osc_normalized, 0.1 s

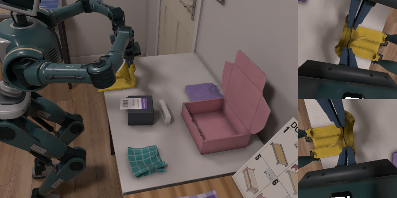R 476 -38 123, 15 32 -94, 98 5 17, 4. L 470 42 127, 17 -32 -93, -99 -5 -17, 3. Base. Camera 271 -1209 830, 20 76 -61, 97 -23 3

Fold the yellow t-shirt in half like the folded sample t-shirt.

[-0.029, -0.001, -0.025, 0.000, -0.012, -0.008, 0.88, -0.028, -0.003, -0.024, -0.002, -0.010, 0.002, 0.89, 0.000, 0.000, 0.000]
